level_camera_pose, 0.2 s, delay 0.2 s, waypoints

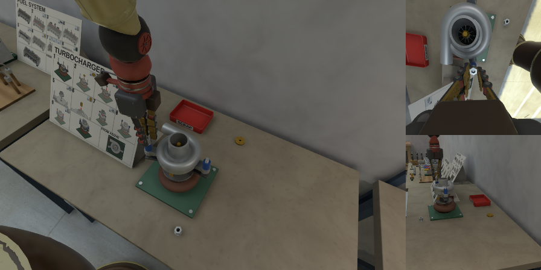R -115 456 352, 0 100 1, -28 1 -96, 18. Base. Camera 672, 7 78 63, 100 -9 0
R471614338500600501472501404018 B500500500

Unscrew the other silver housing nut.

R471614338499600500555501417000
